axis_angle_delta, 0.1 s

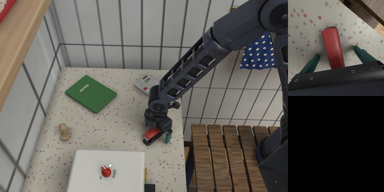R 220 441 20, 0 0 -100, -71 -71 0, 110. Camera -451 480 1042, 65 2 -76, 4 -100 1

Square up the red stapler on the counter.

position: 0.0 0.0 -0.5; rotation: 0.99 -0.09 -0.11 0.1
